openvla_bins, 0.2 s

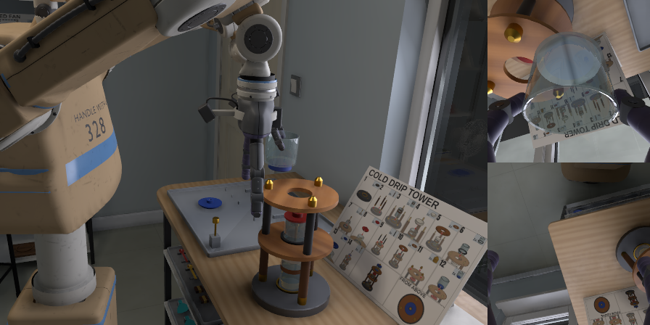R 12 41 732, -5 94 32, -10 -33 94, 126, tips 0 -74 146, 0 74 147. L 92 -57 1115, 38 89 26, 11 -32 94, 74, tips 0 47 146, 0 -44 147. Base. Camera 687, 5 -94 -33

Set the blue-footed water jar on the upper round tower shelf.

128 128 128 128 128 128 255 128 128 128 128 128 128 144 137 98 127 154 138 121 128 128 128 128 128 128 128 128 128
